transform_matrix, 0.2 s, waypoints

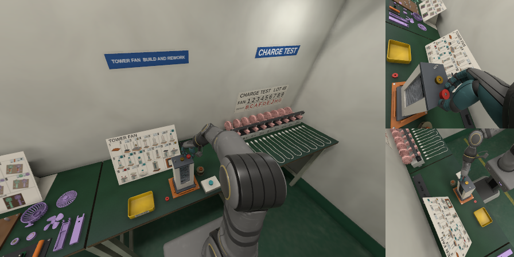R 453 -16 256, -1 -1 -100, 80 60 -1, 28, tips 13 19 105, 20 59 105, 5 60 105. Base. Camera 20 127 777, 75 -29 -60, -36 -93 0
matrix: -0.599 0.800 -0.010 0.453 0.800 0.599 -0.005 -0.016 0.002 -0.011 -1.000 0.256; gripper: 0.028; thumb: 0.013 0.019 0.105; index: 0.020 0.059 0.105; middle: 0.005 0.060 0.105
base: 0.000 0.000 0.000

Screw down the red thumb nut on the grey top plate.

matrix: -0.947 0.320 -0.004 0.453 0.320 0.947 -0.002 -0.016 0.003 -0.003 -1.000 0.257
